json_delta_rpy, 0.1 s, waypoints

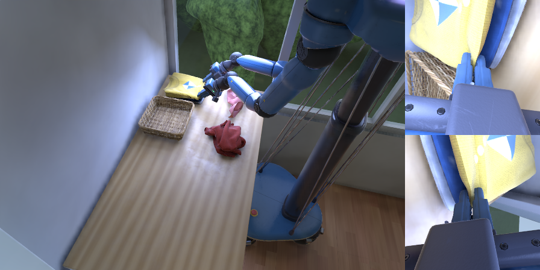R 608 -187 63, 65 28 -70, 68 18 71, 7. L 575 -61 63, 71 7 -70, -69 -18 -71, 7. Base. Camera 62 964 1036, 29 -60 -75, -89 -46 3

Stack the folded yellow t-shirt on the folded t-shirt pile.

{"right": {"position": {"x": -2.8, "y": -2.5, "z": 0.9}, "rotation": {"roll": 0.0, "pitch": -0.2, "yaw": -0.5}}, "left": {"position": {"x": -3.1, "y": -1.3, "z": -0.3}, "rotation": {"roll": -0.1, "pitch": -0.2, "yaw": 0.0}, "grip": 0.05}, "base": {"forward": 0.0, "left": 0.4, "turn_left": 0.0}}
